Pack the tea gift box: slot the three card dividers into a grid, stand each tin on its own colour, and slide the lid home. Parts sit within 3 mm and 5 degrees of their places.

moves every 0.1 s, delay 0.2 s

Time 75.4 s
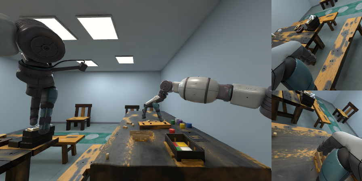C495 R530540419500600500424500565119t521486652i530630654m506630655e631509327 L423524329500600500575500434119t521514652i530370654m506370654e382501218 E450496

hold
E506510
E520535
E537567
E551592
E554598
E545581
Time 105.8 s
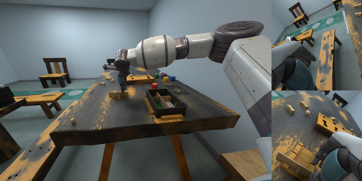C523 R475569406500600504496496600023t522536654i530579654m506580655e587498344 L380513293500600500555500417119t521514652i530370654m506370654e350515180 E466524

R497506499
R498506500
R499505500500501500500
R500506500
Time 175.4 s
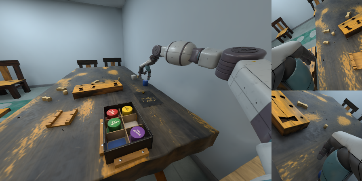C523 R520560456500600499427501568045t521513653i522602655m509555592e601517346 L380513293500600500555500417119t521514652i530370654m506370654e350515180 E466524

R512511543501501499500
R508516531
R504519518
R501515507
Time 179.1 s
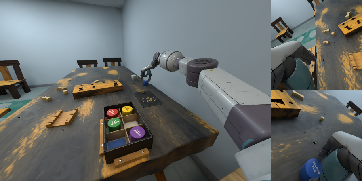C523 R525574478500600500421500561030t522523653i522593655m509554589e576528357 L380513293500600500555500417119t521514652i530370654m506370654e350515180 E466524

R500475499m500500496
R498466495
R495458489m500500496
R492459478
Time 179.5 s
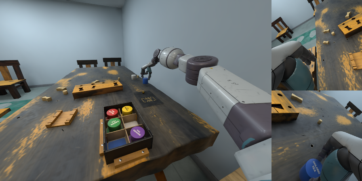C523 R525566477500600500421500561030t521523653i521593655m509554583e575525356 L380513293500600500555500417119t521514652i530370654m506370654e350515180 E466524

R488469466
R485482457500499500500m500501498
R482491451500498501500
R480497448499498501500
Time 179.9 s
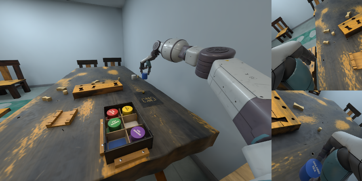C523 R521551467501600501421500561030t521523653i521593655m509554580e584516352 L380513293500600500555500417119t521514652i530370654m506370654e350515180 E466524

R479500446499498501500
R478500445499497501500
R479500445499497501500e528503487
R479500445498497500500
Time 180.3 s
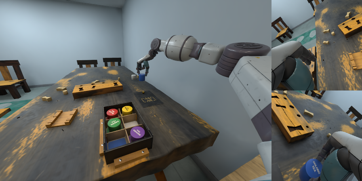C523 R513550445500600501419499559031t521523653i521593655m509555579e602513344 L380513293500600500555500417119t521514652i530370654m506370654e350515180 E466524

R480500446498496500500
R479500446499496501500
R479500446499496501500
R479500445499496500500
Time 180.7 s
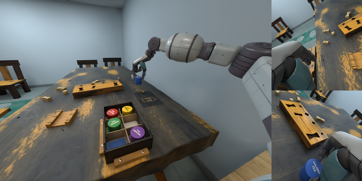C523 R504550423500600501417500555031t521523653i521593655m509555579e612513339 L380513293500600500555500417119t521514652i530370654m506370654e350515180 E466524

R480500446499496500500
R479500446499496500500e507501496
R479500446498497500500
R479500446498498500500
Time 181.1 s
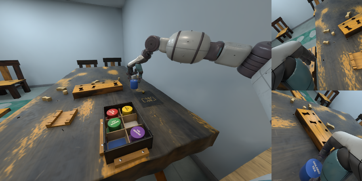C523 R496550400500600501414499551031t521523653i521593655m509555579e618513335 L380513293500600500555500417119t521514652i530370654m506370654e350515180 E466524

R479499446499498500500
R479499446499498500500
R480499446499498500500e498493499
R480500446499498501500
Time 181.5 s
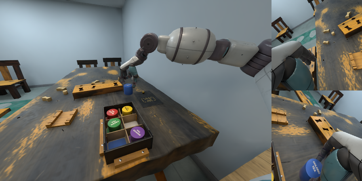C523 R487550377501600501412500548031t521523653i521593655m509555579e619511334 L380513293500600500555500417119t521514652i530370654m506370654e350515180 E466524

R479500446
R480499448
R481499451
R483499457e487485501
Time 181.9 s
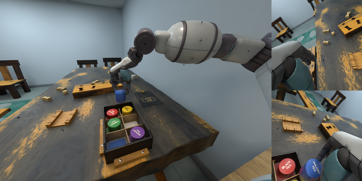C523 R479550355500600501412500547031t521523653i521593655m509555579e617507333 L380513293500600500555500417119t521514652i530370654m506370654e350515180 E466524

R487500467
R493501479
R497500491
hold
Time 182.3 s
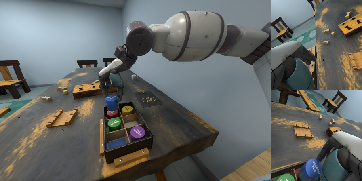C523 R473550339500600501412500547031t521523653i521593655m509555579e612500333 L380513293500600500555500417119t521514652i530370654m506370654e351515181 E466524

hold
hold
B498501500
B488503500
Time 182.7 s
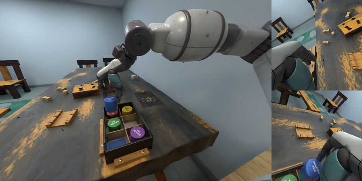C523 R472550338500600500412500547031t521523653i521593655m509555579e611499333 L380513293500600500555500417119t521514652i530370654m506370654e350515180 E466524

B473508499
B458512499
B449514499
B446515499
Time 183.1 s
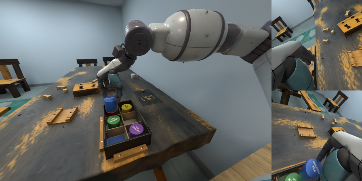C524 R473551337500600499412501547031t521523653i521593655m509555579e611499333 L380513293500600499555499417119t521514652i530370654m506370654e350514180 E466524

B452514499
B464510499
B480505500
hold
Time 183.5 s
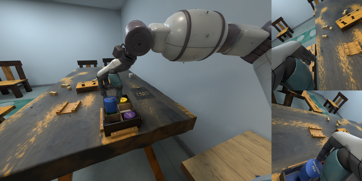C523 R472550338500600501412499547031t521523653i521593655m509555579e610499337 L380512293499600500555501417119t521514652i530370654m506370654e349515184 E466524

hold
hold
hold
hold
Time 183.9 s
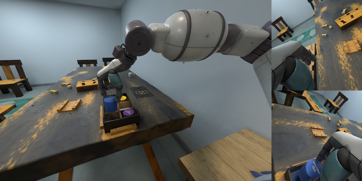C523 R472550338500600500412500547031t521523653i521593655m509555579e612499332 L380513293500600500555500417119t521514652i530370654m506370654e351515180 E466524

hold
hold
hold
hold
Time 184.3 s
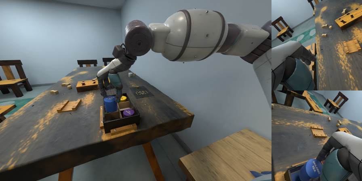C523 R472550338500600500412500547031t521523653i521593655m509555579e611499334 L380513293500600500555500417119t521514652i530370654m506370654e350515181 E466524

Rt502511498m500501500
R500501499
R501507499
R501516499
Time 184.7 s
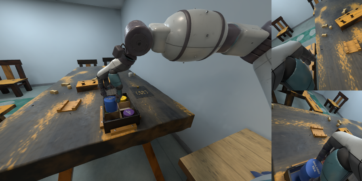C523 R472550338500600500412500547031t521523653i521593655m509556579e611499333 L380513293500600500555500417119t521514652i530370654m506370654e350515180 E466524

R500525500
R500531500
R500528500
R500521500
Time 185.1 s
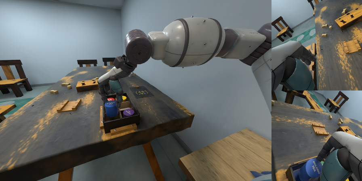C523 R473558337500600500412500547031t522523653i521593655m509556579e612501334 L380513293500600500555500417119t521514652i530370654m506370654e350515180 E466524

R500511499500499500500
R500504499
hold
hold
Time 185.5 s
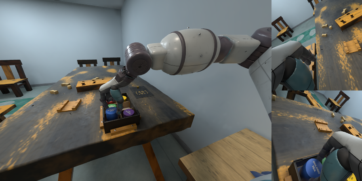C523 R472565337500600500411500546031t522523653i521593655m509556579e611503335 L380513293500600500555500417119t521514652i530370654m506370654e350515180 E466524

hold
R500502501
R501504501
R501506500e500505502
R500506500e500506503
R500506501
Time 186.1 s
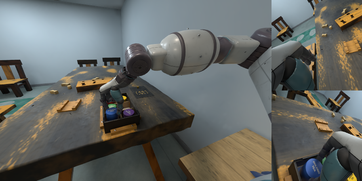C523 R473566337500600500411500546031t522523653i521593655m509556579e611504335 L380513293500600500555500417119t521514652i530370654m506370654e350515180 E466524

R500506501
R500506500
R500506499t500511498
R500505500
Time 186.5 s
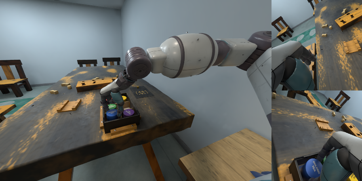C523 R473569338500600500411500546031t522523653i521593655m509556579e611505336 L380513293500600500555500417119t521514652i530370654m506370654e350515180 E466524

R500506500499501500500
R500506500
R500506500
hold
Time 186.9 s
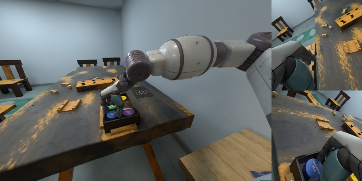C523 R473571338500600499411500546031t521524653i521593655m509556579e611506337 L380513293500600500555500417119t521514652i530370654m506370654e350515180 E466524

hold
hold
Rt500507499i501492499
Rt500502500i500498500
Rt500499500i500501500
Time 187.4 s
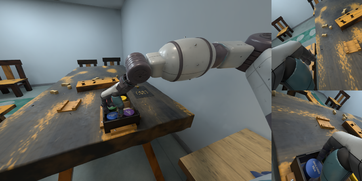C523 R473573338500600499412500547031t521523653i521594655m509556579e611506337 L380513293500600500555500417119t521514652i530370654m506370654e350515180 E466524

hold
Ri500501500
R500496500t500499500
R501491501
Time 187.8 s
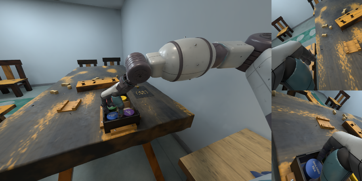C523 R473573338500600499412500547033t521522653i521595655m509556579e611506337 L380513293500600500555500417119t521514652i530370654m506370654e350515180 E466524

R501485501
R500480500t500501500m500499503
R500474500m500498508
R500472500t501500500i500499499m500498509
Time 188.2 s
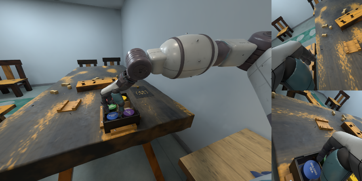C523 R473568338500600499412500547034t521521653i521596655m509556579e611505336 L380513293500600500555500417119t521514652i530370654m506370654e350515180 E466524

R500476500m500500509
R499483500e499497499
R500492501m500501504
hold
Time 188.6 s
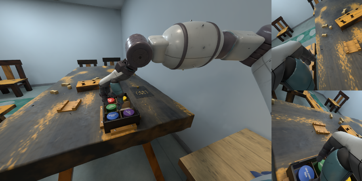C523 R473558338500600499412500547033t522521653i521595654m509554590e612502334 L380513293500600500555500417119t521514652i530370654m506370654e350515180 E466524

R500500500
hold
B501500500
Rt499500500 B506498500
B516496500
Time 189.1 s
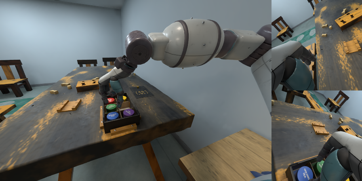C523 R473557338500600499412501547033t522521653i521595654m509555592e612502334 L380513293500600500555500417119t521514652i530370654m506370654e350515180 E466524

B527493500
B537490500
B547487500
B555485500
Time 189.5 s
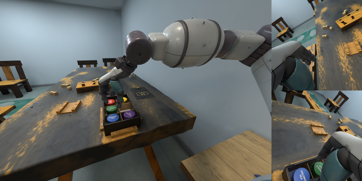C523 R473556338500600500412500547033t521521653i521595654m509555592e611502336 L380512293499600500555501417119t521514652i530370654m506370654e350515182 E466524

B560484500
B564482500
B567482500
B568482500
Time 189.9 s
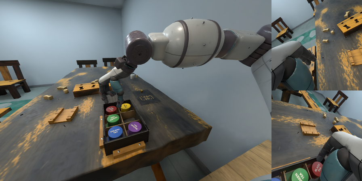C523 R473557338500600499412500547033t521521653i521595654m509555592e612502334 L380513293500600500555500417119t521514652i530370654m506370654e350515180 E466524

B566482500
B563482500
B559484500
B552486500
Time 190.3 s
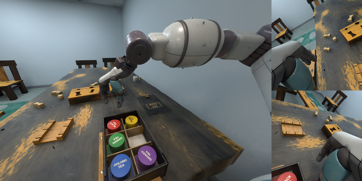C523 R473557338500600499412501547033t521521653i521595654m509555592e612502334 L380513293500600500555500417119t521514652i530370654m506370654e351515180 E466524

B544488500
B535491500
B525494500
B514496500
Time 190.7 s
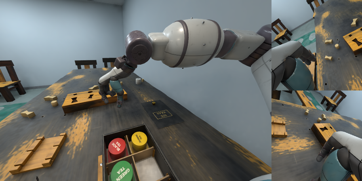C524 R473557338500600499412501547033t521521653i521595654m509555592e612501333 L380513293500600499555500417119t521514652i530370654m506370654e351514180 E466524

hold
hold
hold
hold
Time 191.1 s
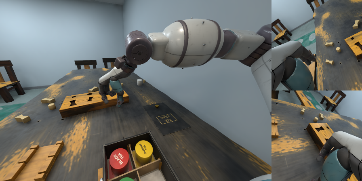C523 R473557338500600499412501547033t521521653i521595654m509555592e612501334 L380513293500600499555500417119t521514652i530370654m506370654e351514180 E466524

hold
hold
hold
hold
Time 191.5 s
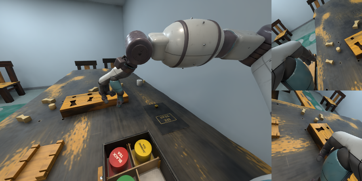C523 R473557338500600499412500547033t521521653i521595654m509555592e612502334 L380513293500600500555500417119t521514652i530370654m506370654e350515180 E466524

R502500507t500498500i500502500
R504501518t500494500i500506500
R508501531t500492500i500508500
R510501540500501500500
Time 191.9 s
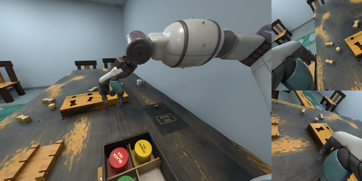C523 R473557339500600499412500547033t521521653i521595654m509555592e612502334 L380513293500600500555500417119t521514652i530370654m506370654e350515181 E466524

R512502547500502500500
R513502551500503500500
R514501553501503500500e505513502
R514501553501503500500e503512503
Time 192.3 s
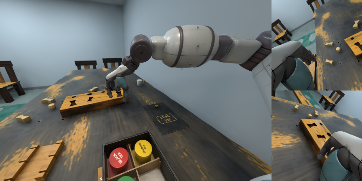C523 R477557354500600499412501548045t521514653i521603654m509555592e615506334 L380513293500600500555500417119t521514652i530370654m506370654e350515180 E466524

R514502554501504500500e499509504
R513501554501505500500
R513502553501506500500
R513501553501507500500
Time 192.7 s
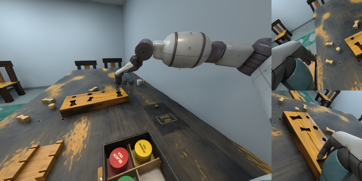C523 R482558376500600499414500552045t521513653i521603654m509555592e616511335 L380513293500600500555500417119t521514652i530370654m506370654e350515180 E466524

R514501553501507499500
R514502553501507499500
R513502553501507500500
R513501554501508500500e487502508
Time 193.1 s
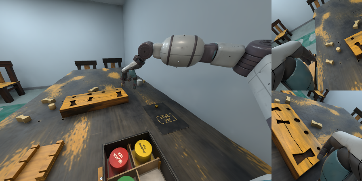C523 R488558398500600499419501559045t521513653i521603654m509555592e614511337 L380513293500600500555500417119t521514652i530370654m506370654e350515180 E466524

R513501553501508500500
R513501553501507500500
R514501553502506499500
R513501554502506499500
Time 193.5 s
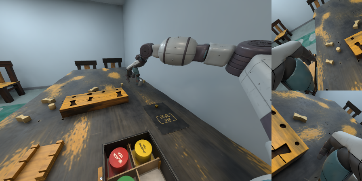C523 R494558421500600498426501567045t521513653i521603654m509555592e608511341 L380513293500600500555500417119t521514652i530370654m506370654e350515180 E466524

R513501554502506500500
R512501553501505500500
R513501553501504500500
R513502554501503500500
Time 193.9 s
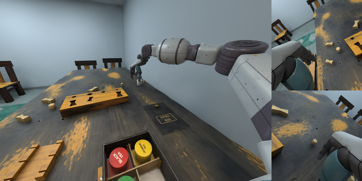C523 R500559443500600499432501573045t521513653i521603654m509555592e599511345 L380513293500600500555500417119t521514652i530370654m506370654e350515180 E466524

R513502554502503499500
R512503553
R511508547
R509513540501501500500
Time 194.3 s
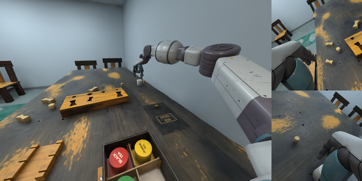C523 R505559465500600499435501576045t521513653i521603654m509555592e583514352 L380513293500600500555500417119t521514652i530370654m506370654e350515180 E466524

R505517526
R502518514
R501512505
hold
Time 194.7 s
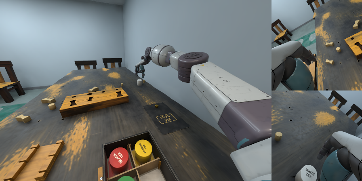C523 R509564481499600499436500577045t521513653i521603654m509555592e563523357 L380513293500600500555500417119t521514652i530370654m506370654e351514180 E466524

hold
R499500500
R499501500
R499502498
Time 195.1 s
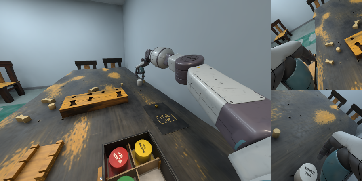C523 R510567483500600500436500577045t521513653i521603654m509555592e562525358 L380512293500600500555500417119t521514652i530370654m506370654e350515180 E466524

R500502496500499500500
R500502495
R499503495500498500500
R498504496500497500500
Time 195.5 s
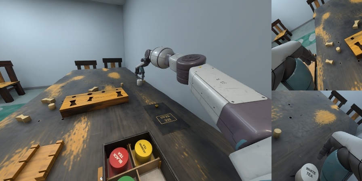C523 R509568482500600500436500577045t521513653i521603654m509555592e564524358 L380513293500600500555500417119t521514652i530370654m506370654e351515180 E466524

R498504496500496500500
R499505497500496500500
R500505498500496500500
R500506499499496500500
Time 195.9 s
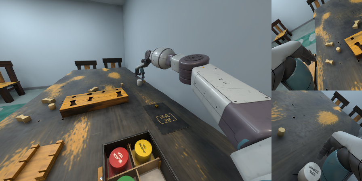C523 R509569480500600500433500574045t521513653i521603654m509555592e567524357 L380513293500600500555500417119t521514652i530370654m506370654e350515180 E466524

R500506500
R499507500500498500500
R500505500
R500503500
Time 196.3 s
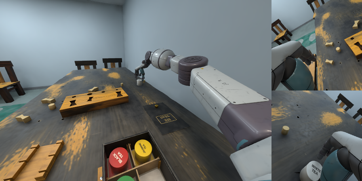C523 R509572480500600500429500571045t521513653i521603654m509555592e566526358 L380513293500600500555500417119t521514652i530370654m506370654e350515180 E466524

hold
hold
hold
Rt500505500i500496500
